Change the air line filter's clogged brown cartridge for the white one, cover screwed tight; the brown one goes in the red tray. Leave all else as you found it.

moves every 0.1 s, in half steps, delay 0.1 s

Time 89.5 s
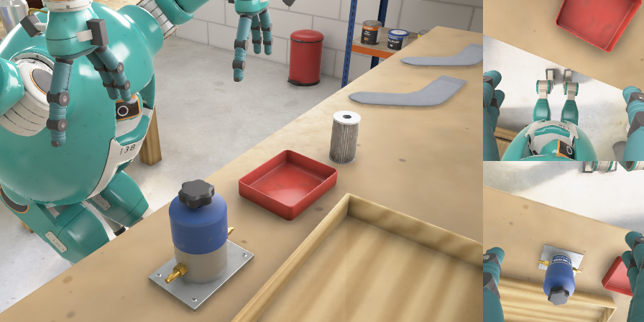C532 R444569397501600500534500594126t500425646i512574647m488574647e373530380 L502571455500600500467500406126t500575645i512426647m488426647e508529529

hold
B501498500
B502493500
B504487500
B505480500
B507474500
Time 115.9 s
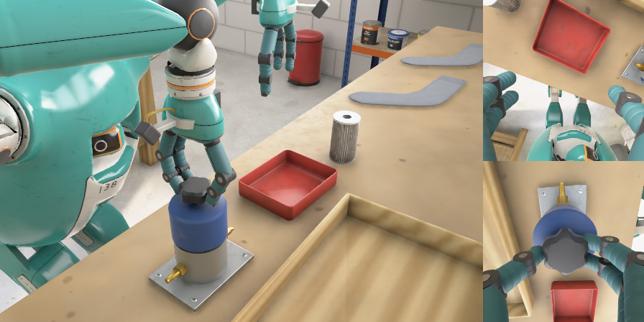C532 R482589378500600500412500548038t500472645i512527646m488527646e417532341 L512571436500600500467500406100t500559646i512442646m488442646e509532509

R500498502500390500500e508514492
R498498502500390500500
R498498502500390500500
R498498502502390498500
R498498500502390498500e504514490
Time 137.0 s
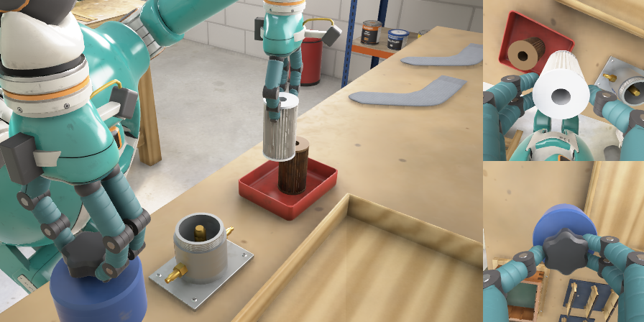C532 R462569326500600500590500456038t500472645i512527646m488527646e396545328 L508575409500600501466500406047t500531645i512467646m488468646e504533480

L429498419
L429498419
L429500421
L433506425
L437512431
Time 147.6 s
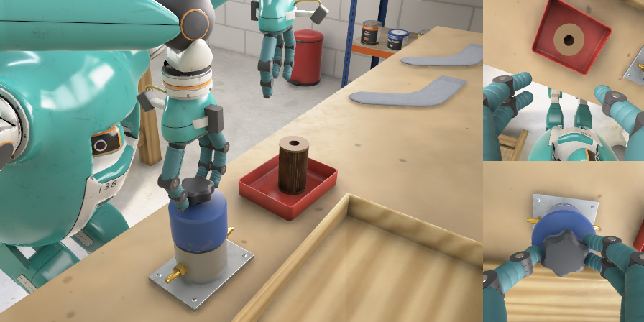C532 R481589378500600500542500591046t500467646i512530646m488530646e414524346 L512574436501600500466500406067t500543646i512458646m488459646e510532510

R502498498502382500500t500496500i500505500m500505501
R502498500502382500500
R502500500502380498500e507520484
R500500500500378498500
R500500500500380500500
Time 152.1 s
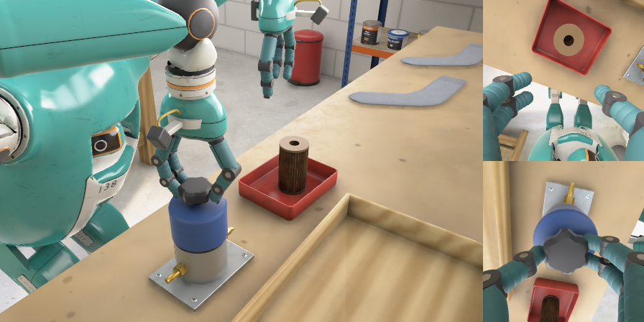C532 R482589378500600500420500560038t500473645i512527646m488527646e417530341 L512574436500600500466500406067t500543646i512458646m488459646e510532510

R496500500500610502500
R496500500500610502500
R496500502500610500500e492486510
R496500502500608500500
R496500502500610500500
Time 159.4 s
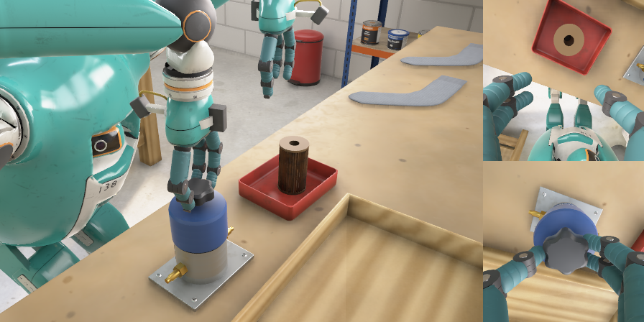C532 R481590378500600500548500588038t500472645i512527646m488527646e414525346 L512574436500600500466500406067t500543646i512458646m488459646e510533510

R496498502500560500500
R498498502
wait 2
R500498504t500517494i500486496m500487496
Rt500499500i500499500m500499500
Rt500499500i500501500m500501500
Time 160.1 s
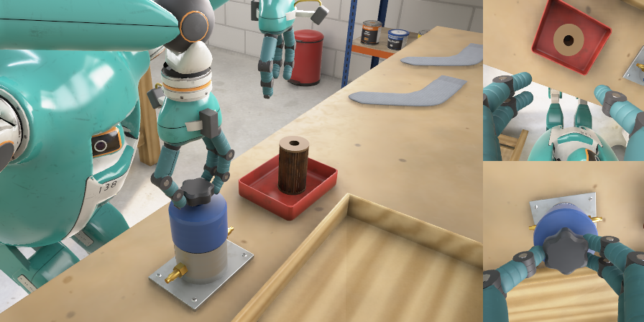C532 R481590378500600500570500572039t500471645i512527646m488527646e413523347 L512574436501600500466500406067t500543646i512458646m488459646e510533510

R500498502500490500500t500498500i500503500m500503500
R500500502500454500500t500498500i500504500m500504500
R500500502500418500500t500493500i500508500m500508500e509518484
R502500500500396500500t500492500m500509500
R502500498502384500500t500495500
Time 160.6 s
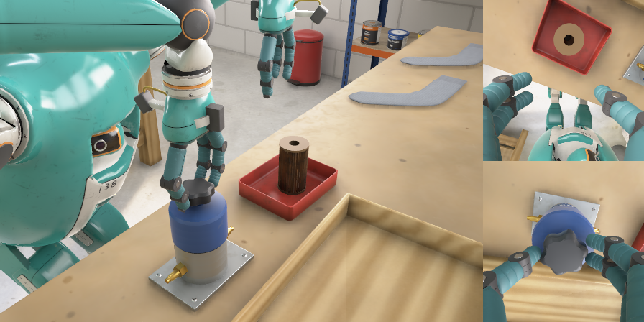C532 R481590378500600500524500597054t500464645i512535647m488535646e415526345 L512574436501600500466500406067t500543646i512458646m488459646e510532510

R500500500502382500500m500502500
R500500500502382500500e507520484
R500500500500380500500
R500502500500380500500
R502500500502380500500e507518488
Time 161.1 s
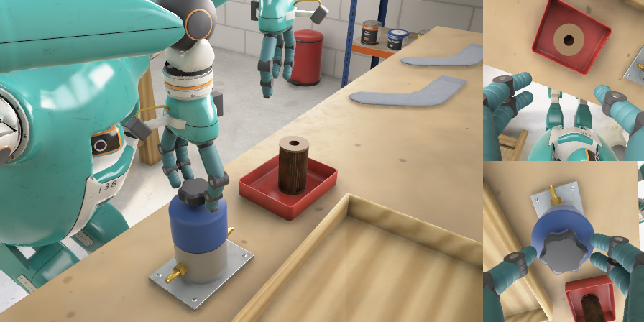C532 R482590378500600500423500564058t500462645i512536647m488537646e417530341 L512574436501600500466500406067t500543646i512458646m488459646e510532510

R500500500502382500500
R500500500502382498500
R500500502502380498500
R500500502500380500500e508514492
R500500500500380500500
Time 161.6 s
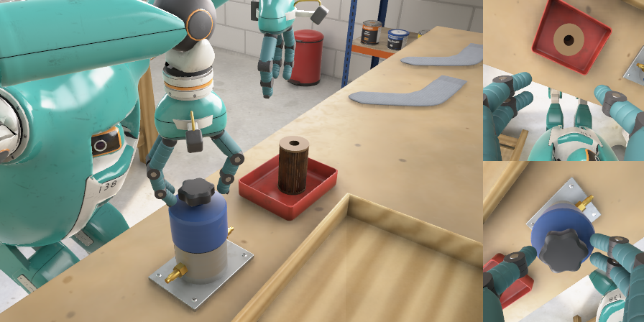C532 R482590379500600500409500459058t500462645i512536647m488537646e418534339 L512574436501600500466500406067t500543646i512458646m488459646e510532510

R500500500502382500500
R500500500502380500500e504514492
R498500500502382500500
R500500500502380498500
R500500500500380498500e504512494
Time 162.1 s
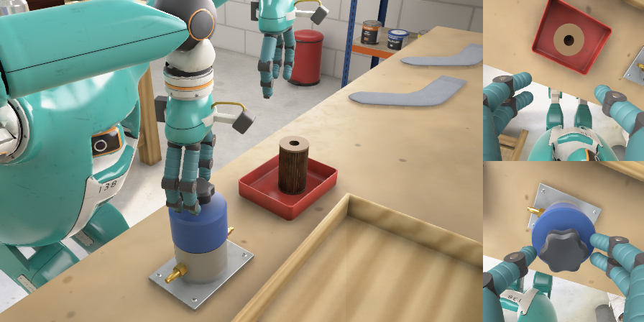C532 R482590379500600501496501400058t500462645i512536647m488537646e419537337 L512574436500600500466500406067t500543646i512458646m488459646e510533510

R498500500500380500500
R498500500502382500500
R500500500502384500500e506512494
R500500500500388500500
R500500498500402500500t500504500i500496500m500496500
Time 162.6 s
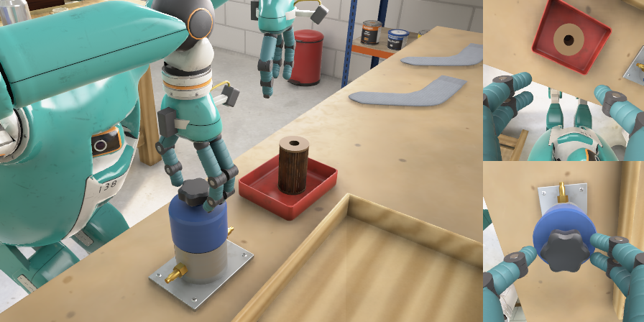C532 R481590379500600500587500450058t500462645i512536647m488537646e421540336 L512574436501600500466500406067t500543646i512458646m488459646e510532510

R500500500500440500500t500512500i500488500m500488500
Ri500488500m500488500
Rt500511500i500489500m500489500
R500500500500500500500t500507498i500495499m500496499
Rt500520493i500486495m500487496
R500500500500506500500t500532486i500477491m500478492
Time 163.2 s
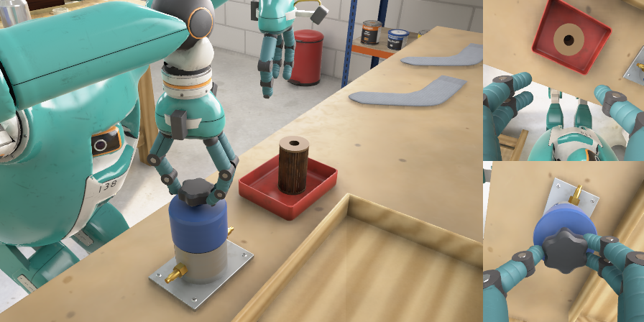C532 R481590379500600500597500475040t500470646i512528647m488528647e421541336 L512574436501600500466500406067t500543646i512458646m488459646e510532510

R500500500500542500500t500532486i500476491m500477492
R500500502500580500500t500534485i500473491m500474491e498498500
R500498502500604500500
R500498502500616500500
R502500502498620500500e498490506
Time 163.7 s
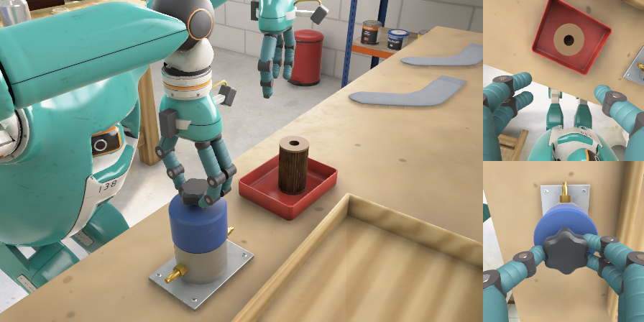C532 R481590379500600500564500423038t500472645i512527646m488527646e420539336 L512574436500600500466500406067t500543646i512458646m488459646e510532510

R502500500498620500500
R502498500500620500500
R502498500500620500500e496490506
R502500498498618502500
R500498498498620502500
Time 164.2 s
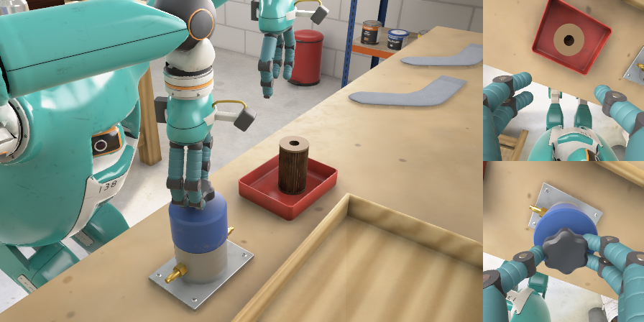C532 R482590379500600500459500409038t500472645i512527646m488527646e420536338 L512574436500600500466500406067t500543646i512458646m488459646e510533510

R500498498498620500500e494488504
R500500498498620500500
R498500498500620500500
R498498498500620500500e494490506
R498498498498620502500
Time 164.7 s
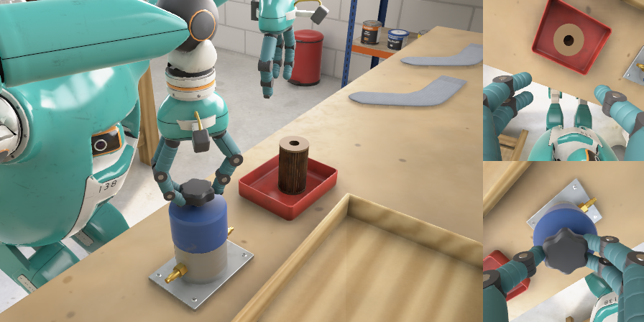C532 R482590379500600501400500496038t500472645i512527646m488527646e418533340 L512574436500600500466500406067t500543646i512458646m488459646e510532510

R498500498498620502500
R496498498498620502500e494488508
R496498500500620500500
R496500500500620500500
R496498500500618502500
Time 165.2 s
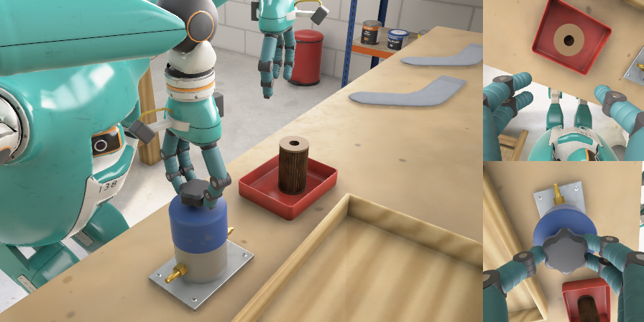C532 R482590378500600500453500588038t500472645i512527647m488527646e416529342 L512574436500600500466500406067t500543646i512458646m488459646e510532510

R496498502500618502500e495484512
R496498502498618502500
R496498502498612500500
R496498502500598500500e493486512
R498498502500560500500
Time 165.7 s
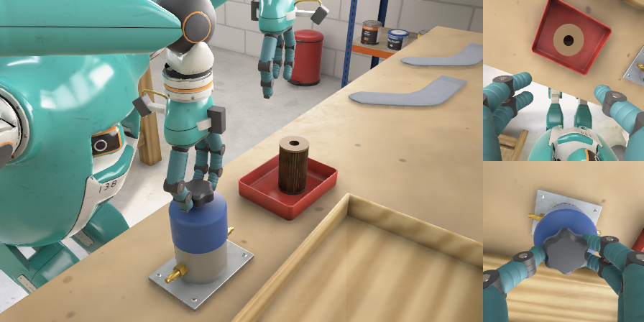C532 R481590378500600500555500584038t500472645i512527647m488527646e414524346 L512574436500600500466500406067t500543646i512458646m488459646e510532510

hold
hold
hold
R500498502t500518494i500486496m500487496
R500498504t500501500i500499500m500499500
Rt500499500i500501500m500501500
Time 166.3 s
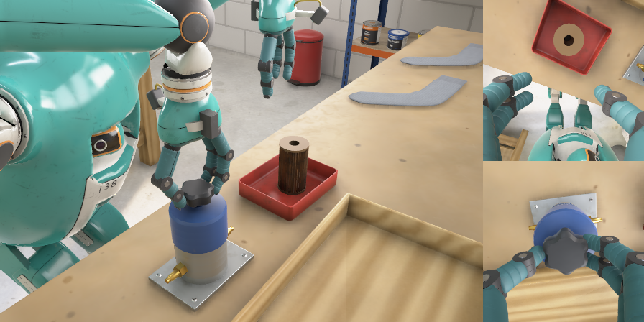C532 R481590378500600500569500573039t500471645i512527647m488527646e414524347 L512574436501600500466500406067t500543646i512458646m488459646e510532510

R500498502500492500500t500498500i500503500m500503500
R500500502500456500500t500498500i500504500m500504500
R502500500500418500500t500493500i500509500m500508500
R502500500502396500500t500492500m500508500e509522482
R500500500502390500500t500495500i500505500m500505500
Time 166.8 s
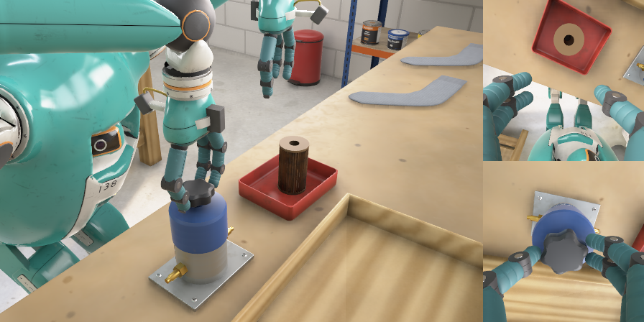C532 R482590378500600500523500597054t500464645i512535647m488535647e415526345 L512574436501600500466500406067t500543646i512458646m488459646e510532510

R500502498500388500500
R500500500500386500500
R502500502502386500500e507518486
R502500500502384500500
R500500498500384500500
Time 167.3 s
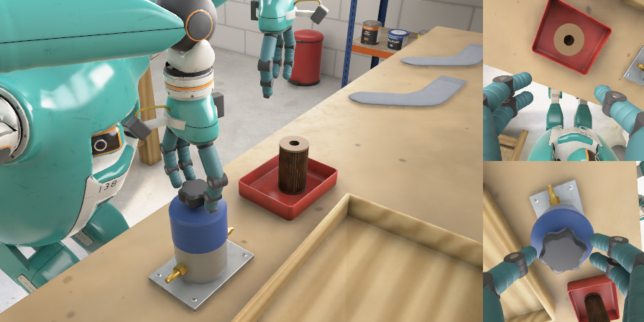C532 R482590378499600500426499568058t500462645i512536647m488537646e417531341 L512574436501600500466500406067t500543646i512458646m488459646e510532510

R500500500500386498500e506516490
R500500502502386500500
R500500502502384500500
R500500502502386500500
R500500500500386500500e506516490
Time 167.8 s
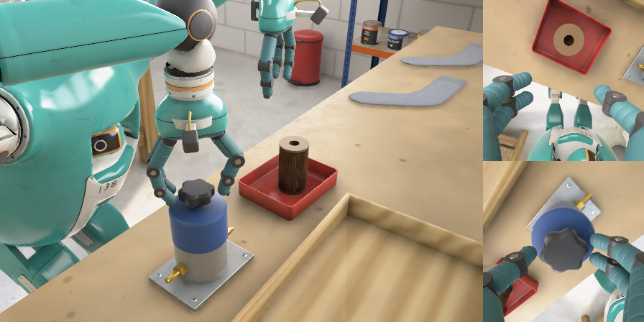C532 R482590379499600500405500467058t500462645i512536647m488537646e418534339 L512574436501600500466500406067t500543646i512458646m488459646e510532510

R500500500500386500500
R500500500502386500500
R500500500502386500500
R498500500502386498500e504514492
R498500500502390500500
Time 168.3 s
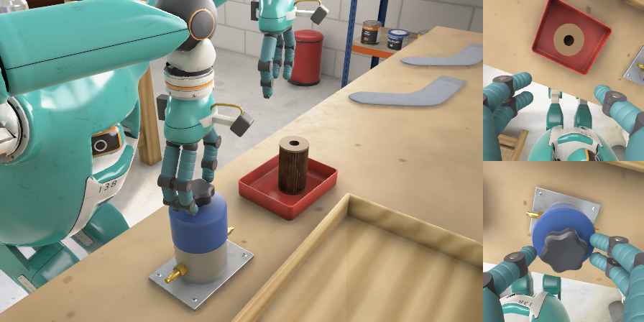C532 R482590379500600500483500401058t500462645i512536647m488537646e420537337 L512574436501600500466500406067t500543646i512458646m488459646e510532510

R498500500502404500500t500504500i500496500m500496500
R500500500500442500500t500512500i500488500m500488500
Rt500512500i500488500m500488500
Rt500511500i500489500m500489500
R500500500500500500500t500507498i500496498m500497499
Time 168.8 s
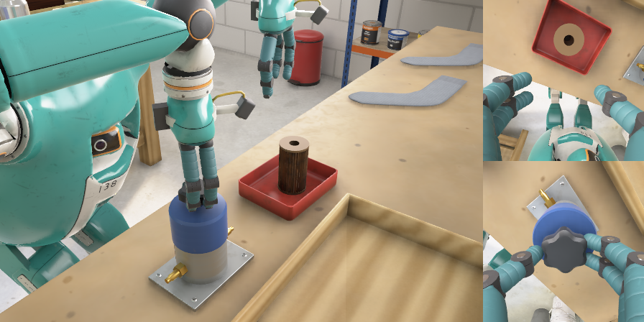C532 R481590379500600500528500404041t500470646i512528647m488527647e420538337 L512574436501600500466500406067t500543646i512458646m488459646e510532510

Rt500520493i500486495m500488496
R500502500500506500500t500532486i500477491m500479492
R502500500500542500500t500532486i500476491m500478492
R502500502500580500500t500534485i500473490m500475491e500496502
R502500500498604500500
R504500500498614500500
